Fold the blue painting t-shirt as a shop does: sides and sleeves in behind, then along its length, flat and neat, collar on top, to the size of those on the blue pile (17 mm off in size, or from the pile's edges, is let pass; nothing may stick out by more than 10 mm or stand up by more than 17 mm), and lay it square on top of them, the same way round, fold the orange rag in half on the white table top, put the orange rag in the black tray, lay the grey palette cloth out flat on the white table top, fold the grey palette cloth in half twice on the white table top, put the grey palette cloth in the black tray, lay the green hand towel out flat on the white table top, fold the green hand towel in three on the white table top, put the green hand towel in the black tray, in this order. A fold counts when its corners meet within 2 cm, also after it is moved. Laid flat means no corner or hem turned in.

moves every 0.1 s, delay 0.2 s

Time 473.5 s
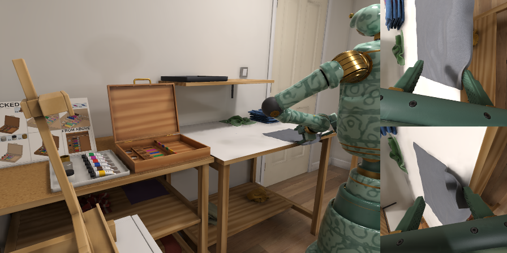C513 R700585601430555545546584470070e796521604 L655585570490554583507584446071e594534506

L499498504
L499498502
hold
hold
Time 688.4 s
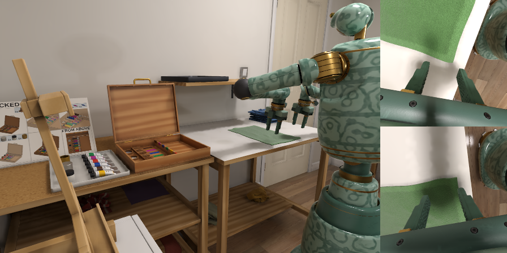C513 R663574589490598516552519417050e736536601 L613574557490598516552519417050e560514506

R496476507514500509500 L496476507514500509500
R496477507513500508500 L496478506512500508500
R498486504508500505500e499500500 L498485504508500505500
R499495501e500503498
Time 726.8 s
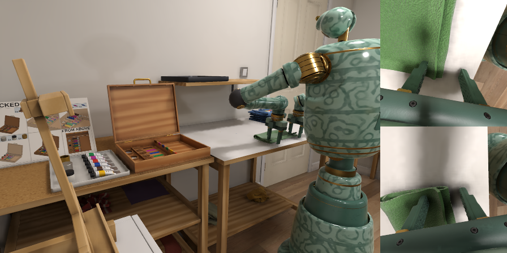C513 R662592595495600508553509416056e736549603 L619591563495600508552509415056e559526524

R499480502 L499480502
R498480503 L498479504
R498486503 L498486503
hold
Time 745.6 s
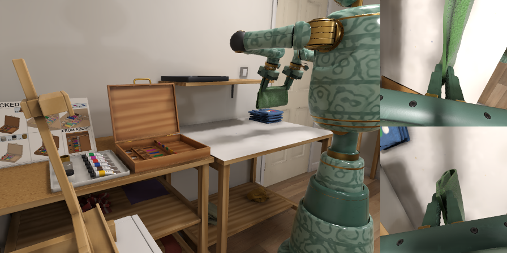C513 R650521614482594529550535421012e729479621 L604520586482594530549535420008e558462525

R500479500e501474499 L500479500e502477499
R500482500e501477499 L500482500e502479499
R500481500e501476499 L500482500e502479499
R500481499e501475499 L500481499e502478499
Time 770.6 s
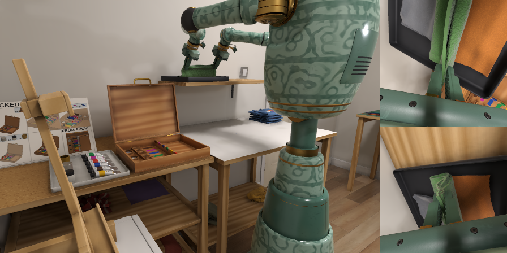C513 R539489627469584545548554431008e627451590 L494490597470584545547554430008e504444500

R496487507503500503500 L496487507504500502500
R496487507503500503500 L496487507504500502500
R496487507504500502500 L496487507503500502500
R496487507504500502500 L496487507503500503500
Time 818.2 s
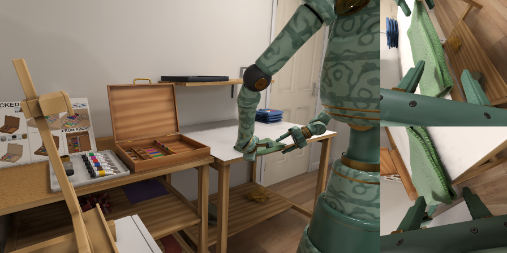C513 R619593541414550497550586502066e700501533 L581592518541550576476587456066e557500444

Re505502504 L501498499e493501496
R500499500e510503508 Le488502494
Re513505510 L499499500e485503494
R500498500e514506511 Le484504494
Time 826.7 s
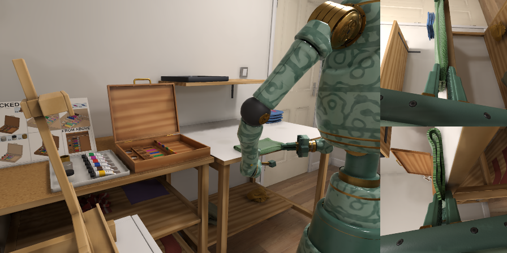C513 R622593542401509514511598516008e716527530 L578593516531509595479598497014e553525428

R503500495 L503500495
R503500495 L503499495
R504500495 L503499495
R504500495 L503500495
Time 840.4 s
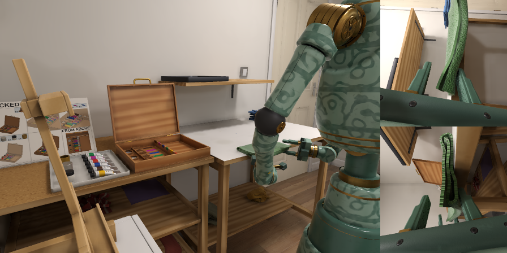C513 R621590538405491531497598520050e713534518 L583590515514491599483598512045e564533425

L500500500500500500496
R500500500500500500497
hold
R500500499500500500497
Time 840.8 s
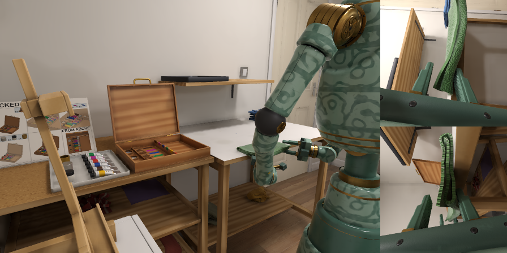C513 R621590538405491531497598520044e713534518 L583590515514491599483598512038e565533426

hold
hold
R500499500
R500500500501500501497 L500500500501500501497
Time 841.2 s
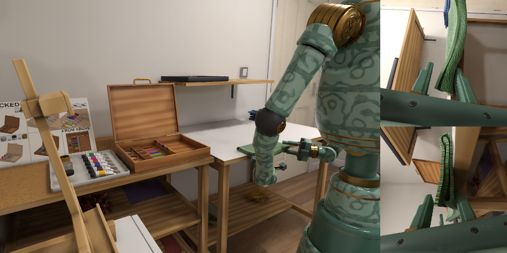C513 R621590538405491531497598520038e713534518 L583590515514491599483598512038e565533426

R500502501503501502500 L500502500502500502500
R500503500503501502497 L500503500503499502500
R500504500503500502500 L500503500504499502500
R500504500504500502497 L500503500504500502500
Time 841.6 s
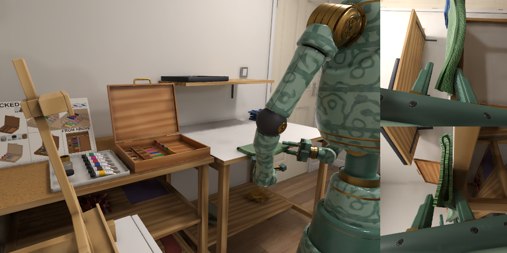C513 R621591538406489531496597522032e711535517 L583591515514489598481597513038e566533426

R500503500504501503500 L500504500503500502497
R500503500503501503497 L499504500503499502500
R500503501503500502500 L500504500504499502497
R500503500502500501497
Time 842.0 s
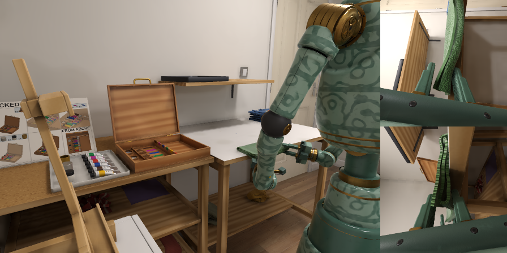C513 R621592538406483531492596527026e706537514 L583592515514484598478596518032e571535430

L500501500501500500497
R500500500501500500497
L500499500500500500497
R500500500500500500497
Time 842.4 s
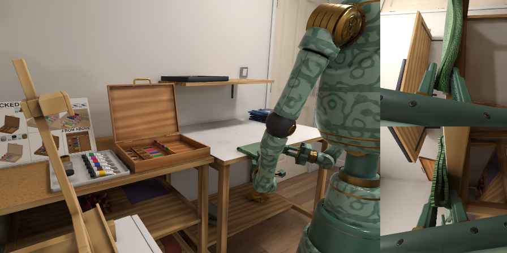C513 R621593538407481531491595530020e701538511 L583593515514481597477595521026e576537433

L500500500500500500497
hold
L500500500500500500497
R501499500
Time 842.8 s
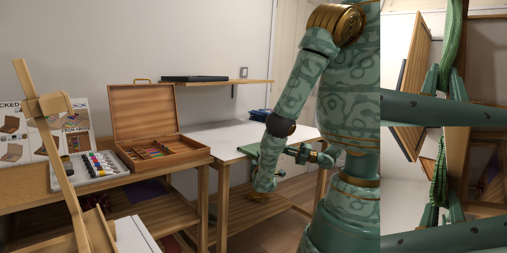C513 R621593538407481530491595530018e700538511 L583593515514481597477595521020e576537433

hold
hold
hold
R500500500500500500497 L500500500500500500497
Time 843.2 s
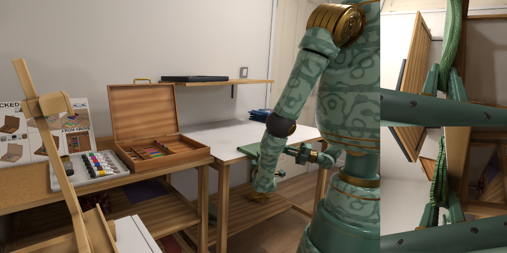C513 R621593538407481530491595530018e701538511 L583593515514481597477595521018e576537433

R500501500 L500501500
R499502500500500500497 L500501500500500500497
L500501500
R500501500500500500497 L500501500500500500497
hold
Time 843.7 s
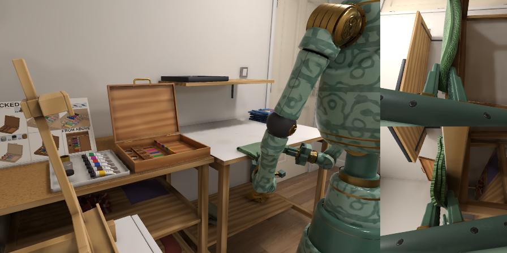C513 R621594538407481530491595530014e700538511 L583594515514482597477595521016e577537434

R500500500500500501497
L500499500
hold
hold
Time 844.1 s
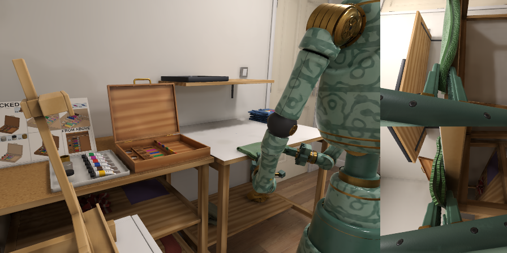C513 R621594538407481530490595530011e698538510 L583594515514482597477595521015e578537434

R500499500500500500497
hold
hold
hold
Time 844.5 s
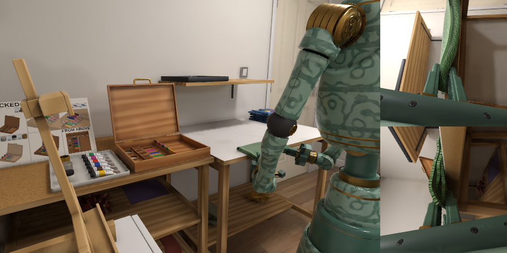C513 R621594538407481530490595530009e698538510 L583594515514482597477595521015e577537434

R500497502496501496500 L499497501496500498500
R499493503491501493500 L498494502491499495500
R500491501489500492500 L499492501488500494500
R499491501489500492500 L500492500487500494500
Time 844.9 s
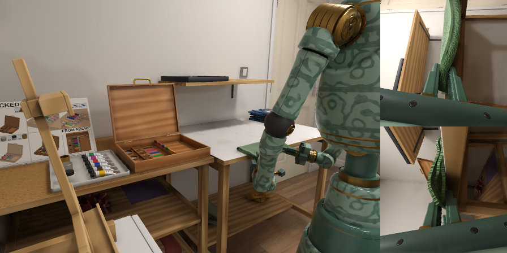C513 R620593539406485532494596526009e702537512 L582593516513485598479596517015e575536433

R499491501489500492500 L499492501487500494500
R499491501490499492500 L499491501488500494500
R500492502490499492500 L500491501489500494500
R499491503489500492500 L499491502488500494497
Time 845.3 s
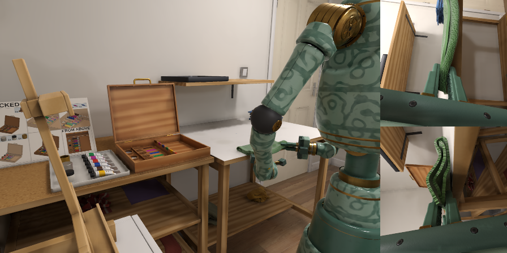C513 R620589539406502533506599510009e716533521 L582590516512503599488599499015e561531423

R498489504488500492500 L498490503487501494500
R497488505488500491500 L497488505487501493500
R497487506488500490500 L496487506486500493500
R497486506488499491500 L496487506486500493497
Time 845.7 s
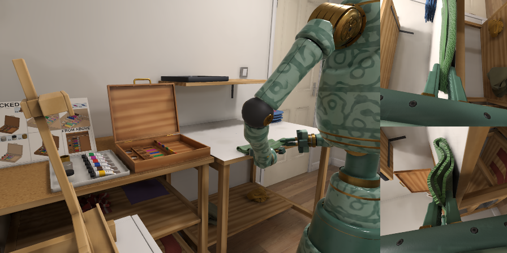C513 R619585541407519531518598493009e724528526 L581586517513520597497598480014e552525419

R496485506487499491500 L497486505486501493500
R495485505488499491500 L497486506487501494497
R495487505490499493500 L497486507489501495500
R496490506491500494500 L497489507490501495500
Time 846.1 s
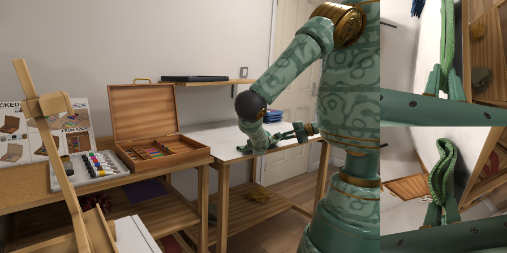C513 R617579543410537525531592476009e729523530 L580580520516538591507592461013e546519416

R497491507492500494500 L496490506491501496497
R497490507493499494500 L496491506492501496500
R496490506493499494500 L495491506492500496497
R496490506493499494500 L495490506492500496500
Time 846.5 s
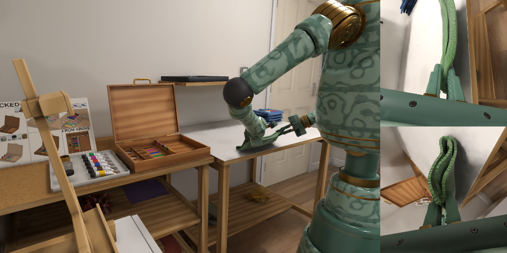C513 R616575546414548519540585465009e726514541 L579575523521549585513585448011e538510422

R496490506493499494500 L496490506492501497500
R496489507493500494500 L497490506492501497500
R496488507493500495500 L496489507492501497500
R496488507494499495500 L495488507493501497500
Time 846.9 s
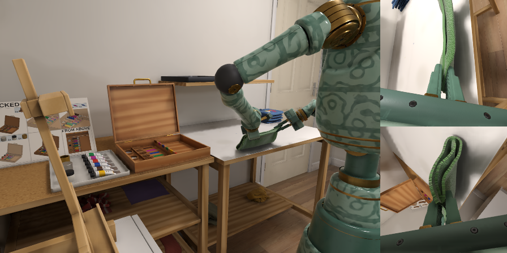C513 R614571548418557512547577458009e721504551 L577571526524557579517578439009e532500430

R495488508495498496500 L495487508493501498500
R494488508495499496500 L495488508494501498500
R494487508495499495500 L495487508494501498500
R495486507496499495500 L495487507494501498500
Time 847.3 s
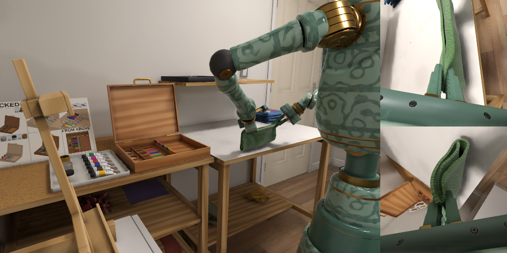C513 R612566552422562506553570453009e716493558 L575566529528563572519570431009e529489439

R496485505498499497500 L496485506496501499500
R498484503 L498484503498501500500
R499483501500499499500 L500483501499501501500
R499482501500498499500 L499483501499501501500
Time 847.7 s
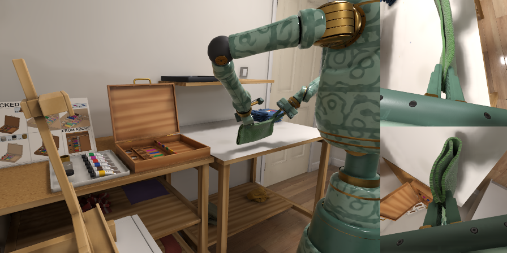C513 R610560554426567502557565450009e710482562 L573560532530567568519565427009e528478446

R499483501500498499500 L499483502499501501500
R499485502500499499500 L499485502499501501500
R499490501 L500490501
hold
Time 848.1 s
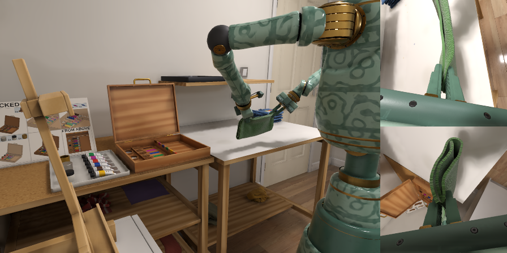C513 R610553555426568501559565451009e708474564 L573553533530568567517565426009e527470449

R500499499
hold
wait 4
R500486500 L499486501
R499472501 L499472502
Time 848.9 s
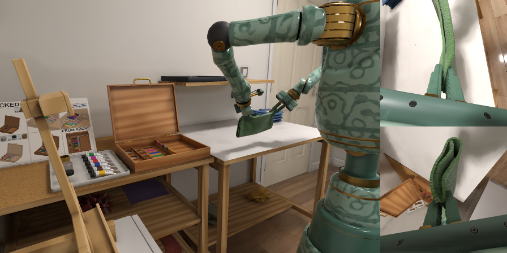C513 R609551555427568501559565452009e708471564 L573551533530568566517565426009e528467449

R499465501 L499466501
R499465501 L499466501
R499466502 L499466502
R499466502 L499466502
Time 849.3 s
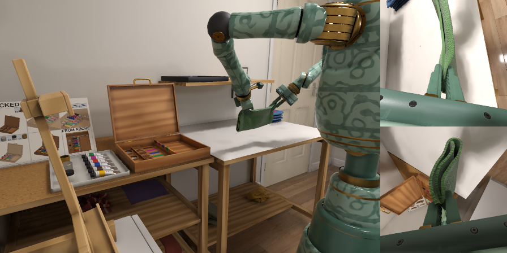C513 R609542556426568501559565452009e708462564 L572542533530568566517565426009e528458449

R499467501 L499466502
R499468501 L499468502
R500480500 L500480501
R500493500 L500493500
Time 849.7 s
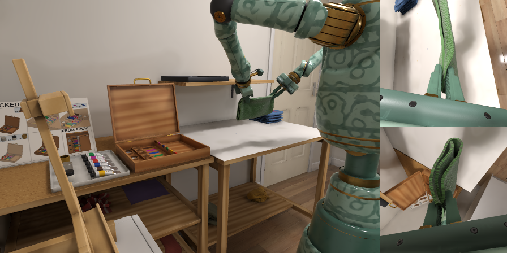C513 R609527557427568501559565452009e708447563 L572528534530568566517565426009e530443449

hold
hold
hold
hold
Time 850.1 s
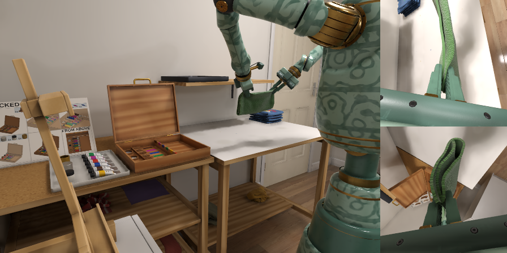C513 R608522557427568501559564452009e707442561 L572523534531568566517564425009e532438448

hold
R500497499 L500497500
R500492499e500493499 L500492499e501493499
R501486499e500487498 L501486499e501487499
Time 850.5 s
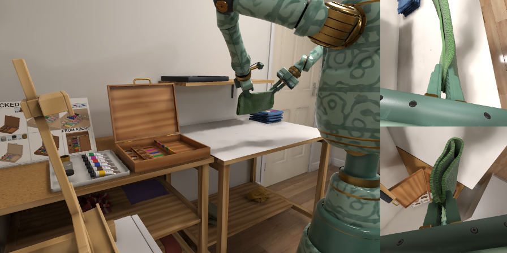C513 R609522557427568501559565452009e707442561 L572523534531568566517565425009e532438448

R501481500501500500500e500482498 L501482499e502483499
R501479499e499478497 L500479499e503479499
R500475499e498473496 L500475500e504474499
R500474500e498472496 L500473500e504473499
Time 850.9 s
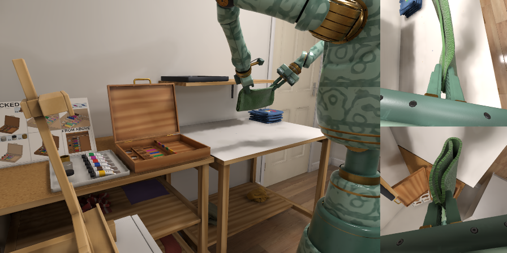C513 R609517557427568501559565452009e707436561 L572517534531568566517565426009e532433448

R500475500e499473496 L500474499e503474499
R501478499e499476497 L501478499e502478500
R501479499e499477498 L501479500e502479500
R500479500e499478498 L500479500e502478500
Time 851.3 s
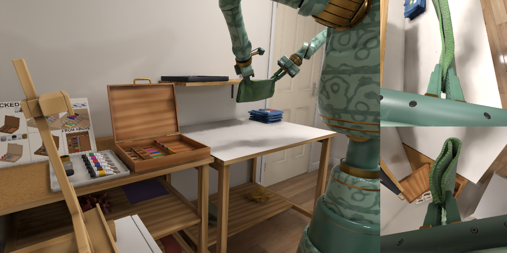C513 R608506557427568502559565452009e707425559 L572506534531568566517565425009e534422447

R500480500e499479498 L500480500e502479500
R500481500e499480498 L500481499e502480500
R501481500e499480498 L500481499e501481500
R500481499e499480499 L500481500e501481500
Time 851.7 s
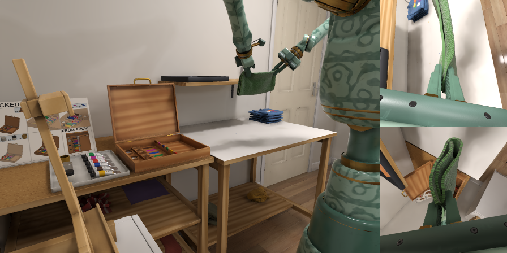C513 R608497557427568502559565452009e707416558 L572497534531568566517565425009e535413447

R500479499e499479499 L501479500e501479500
R500478499e499477499 L501478499e501478500
R501477500e499476499 L500478499e501477500
R501478499e499477499 L500478499e501477500
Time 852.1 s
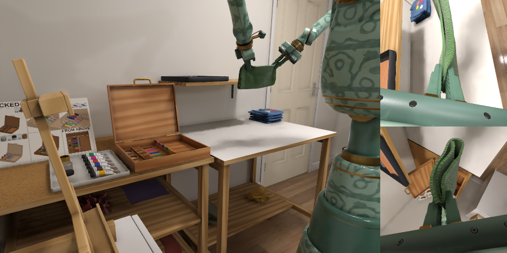C513 R608489557427568502559565452009e706407558 L572489534531568566517565425009e535404447

R500477500e499476499 L500477500e502477500
R500479500e499478499 L500478500e501478500
R500479500e499479499 L500479500e501479500
R500480499e499480499 L500481500e501480500
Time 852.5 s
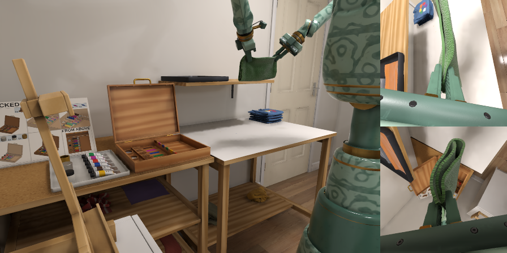C513 R609479557427568502559565452009e706397557 L572479534531568566517565425009e535394447

R500481499e499480499 L500481500e501481500
R501482499e499481500 L500481499e500481500
R501483500e500482501 L500482499e499482501
R500486500e500486502 L501486499e498486501
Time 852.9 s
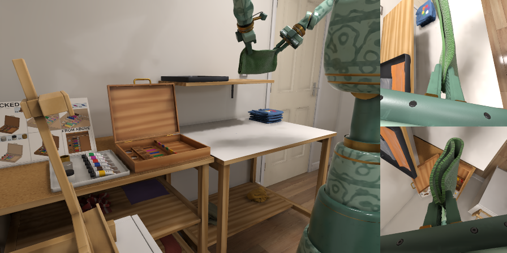C513 R608471557427568502559565452009e706389557 L572471534531568566517564425009e536386447

R500491500e500491501 L501491500e499492501
Re500496500 Le500497501
hold
R500498499
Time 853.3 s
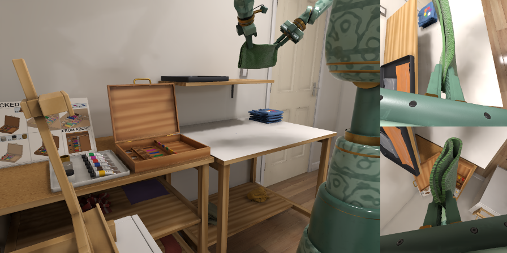C513 R608465557427568502559565452009e706383557 L572465534531568566517565426009e535380447

hold
hold
hold
hold
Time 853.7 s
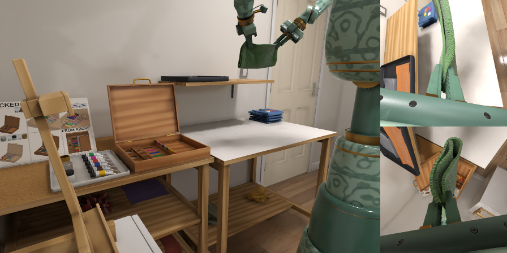C513 R608465557427568502559565452009e706383557 L572465534531568566517565425009e535380447

hold
hold
B503500500
B506501501
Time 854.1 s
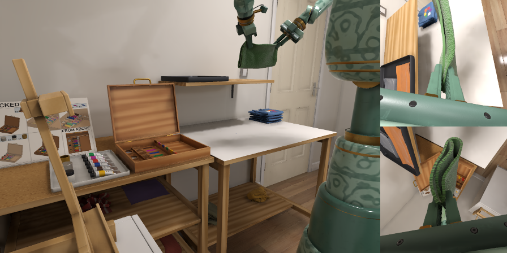C513 R608465557427568502559565452009e706383557 L572465534531568566517565425009e535380447

B509501501
B511501502
B514501502
B517502502
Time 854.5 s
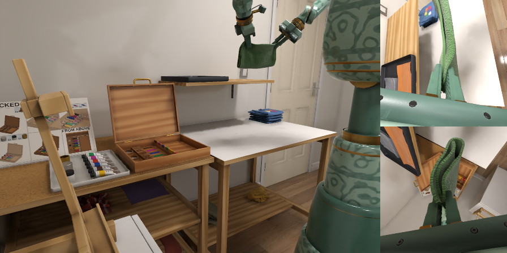C513 R607465559427568502559565452009e704383559 L570465536530568566517565426009e534380449

B519502503
B521503503
B522503503
B524503503
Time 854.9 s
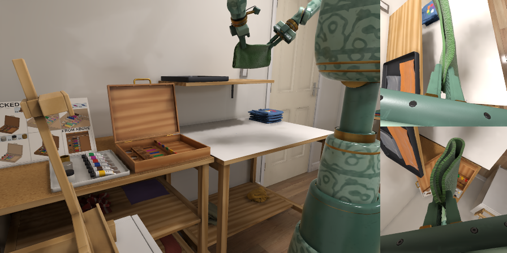C513 R601465564427568501560565453009e699383565 L565465541530568567518565426009e529380453

B526502504
B527503504
B527503504
B528503504
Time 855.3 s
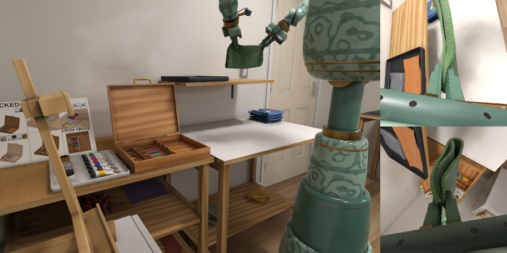C513 R593465572427568500560565453009e692383573 L557465549529568567518565426009e523380460

B528503504
B527503504
B527503504
B527503504
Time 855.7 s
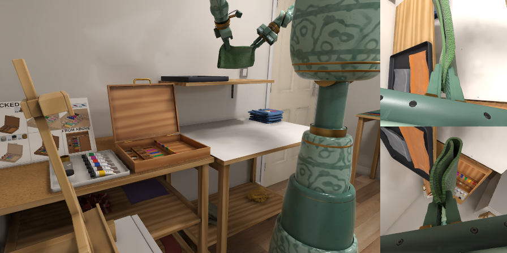C513 R584465581427568499561565454009e683383583 L548465557529568567519565426009e515380468

B525503503
B524503503
B523503503
B520502503
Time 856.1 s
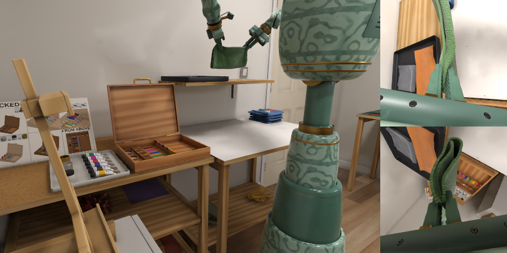C513 R576465589427568498561565455009e674383592 L540465565528568567520564426009e508380475

B519502503
B516502502
B514501502
B511501502
